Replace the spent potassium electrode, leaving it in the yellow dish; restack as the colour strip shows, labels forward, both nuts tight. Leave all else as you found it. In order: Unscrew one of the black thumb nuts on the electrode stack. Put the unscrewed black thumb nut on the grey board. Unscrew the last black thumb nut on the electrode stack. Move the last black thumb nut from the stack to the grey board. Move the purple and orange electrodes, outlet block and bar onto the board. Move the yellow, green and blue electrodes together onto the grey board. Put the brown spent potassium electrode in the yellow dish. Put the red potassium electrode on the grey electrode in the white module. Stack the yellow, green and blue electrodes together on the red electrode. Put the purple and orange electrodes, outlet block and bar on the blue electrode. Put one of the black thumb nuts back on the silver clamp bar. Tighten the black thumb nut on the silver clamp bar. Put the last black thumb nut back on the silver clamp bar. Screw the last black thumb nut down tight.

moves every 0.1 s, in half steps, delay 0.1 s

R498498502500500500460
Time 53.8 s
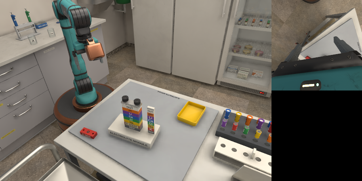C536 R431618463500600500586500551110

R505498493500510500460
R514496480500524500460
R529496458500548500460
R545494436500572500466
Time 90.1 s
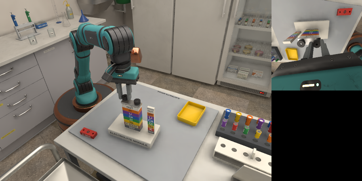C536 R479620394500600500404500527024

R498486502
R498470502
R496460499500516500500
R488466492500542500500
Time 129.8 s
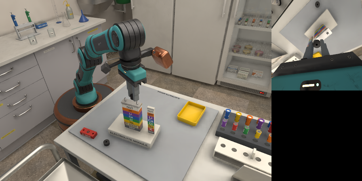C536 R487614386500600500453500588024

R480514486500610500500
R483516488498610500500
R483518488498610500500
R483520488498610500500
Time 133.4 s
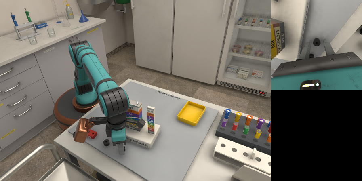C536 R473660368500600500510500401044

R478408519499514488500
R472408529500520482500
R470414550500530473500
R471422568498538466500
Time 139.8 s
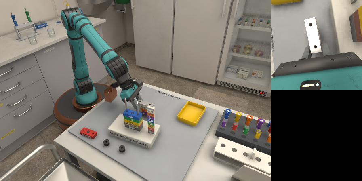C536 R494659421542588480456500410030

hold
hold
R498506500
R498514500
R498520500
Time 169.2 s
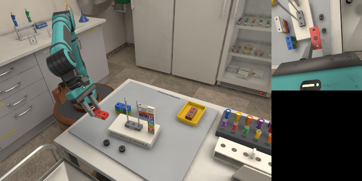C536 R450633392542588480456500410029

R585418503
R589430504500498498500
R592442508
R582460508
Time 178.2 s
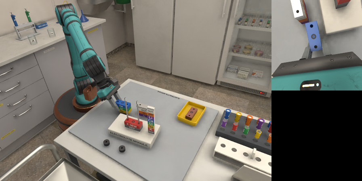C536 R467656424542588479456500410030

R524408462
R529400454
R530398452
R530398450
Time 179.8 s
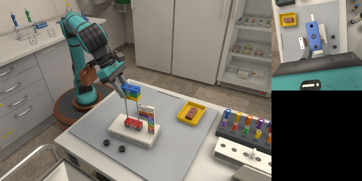C536 R481614393542588479456500410030

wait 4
R498504502500498500500
R498514502
R500522502
R501526504
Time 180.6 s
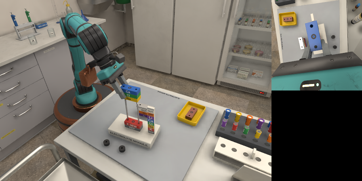C536 R481617393542588480457500410030

R501536504
R498550502
R498562500
R498568502
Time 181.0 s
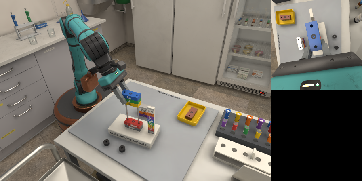C536 R481623393542588480457500410030

R498568502
R498566502
R498562502
R498554502
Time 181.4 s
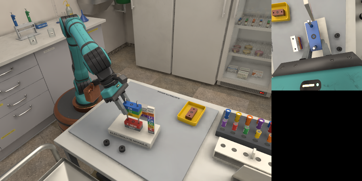C536 R481637393542588480457500410030

R500538502
R500524502
hold
hold
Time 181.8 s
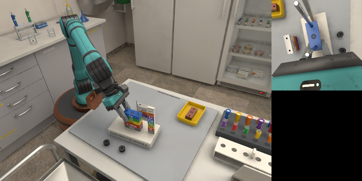C536 R481646393542588480457500410030

R498498502
hold
R498498502
R498498502500500500514
hold
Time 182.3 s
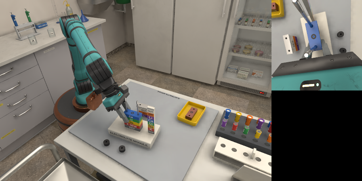C536 R481646393542588480457500410040

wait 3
R500498502
hold
hold
R486492509
R469486517
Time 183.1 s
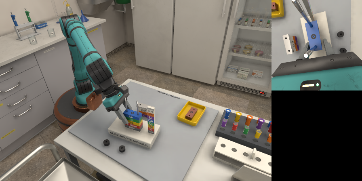C536 R480646394542588480457500410044

R453478529
R451474538
R471480544
R499484548
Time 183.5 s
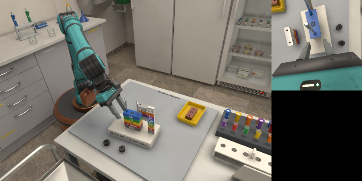C536 R473643399542588480457500410044

R535490556
R562488566
R580490570
R582492569
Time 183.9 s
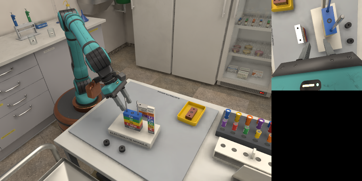C536 R480641410542588480456500410044

R569496558500502500500
R552504546
R531516526
R515524513
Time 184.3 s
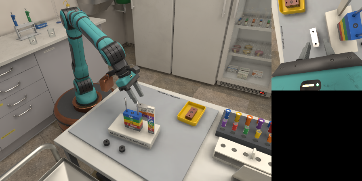C536 R492642420542588479455500410044

hold
R498506502
hold
hold
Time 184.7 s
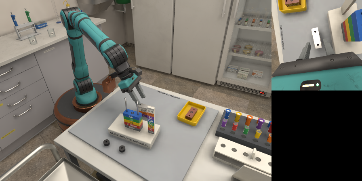C536 R494645421542588479456500410044

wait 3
R500510500
R500526500
R500548500
R500558502
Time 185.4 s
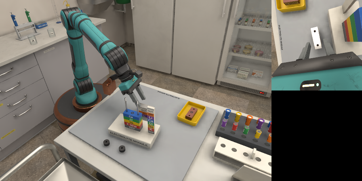C536 R494648420542588479456500410044

R498558502
R498552502
R498540502
R498528500
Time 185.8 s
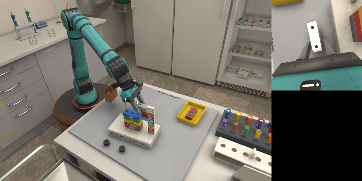C536 R494660420542588479456500410044

R498514502
hold
hold
hold
R498498500500500500460
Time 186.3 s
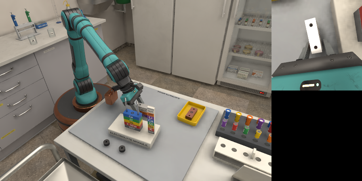C536 R494663420542588479456500410044

R498498500500500500460
R498498500500500500462
hold
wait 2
R498482500
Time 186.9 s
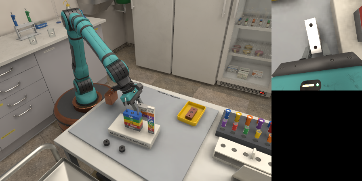C536 R494663420542588479456500410030

R498464498
R494436491
R490418482
R485400469
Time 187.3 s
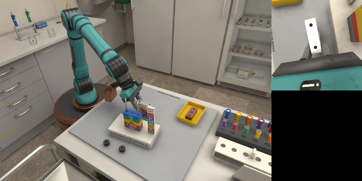C536 R493655419542589480456500410030

R480390459
R479384454
R479384454
R479388454
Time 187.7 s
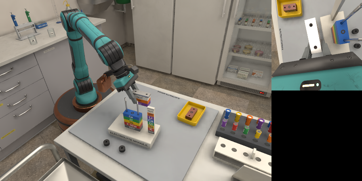C536 R490635411541589480456500410030

R479396454498498498500
R480414457
R480438459
R478460458
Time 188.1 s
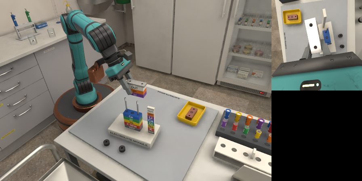C536 R486617402542589480457500410030

R473478453
R475494461
R482504475
hold
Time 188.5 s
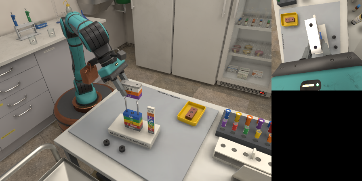C536 R481614394542588480457500410030

R496500499
hold
hold
R500498502
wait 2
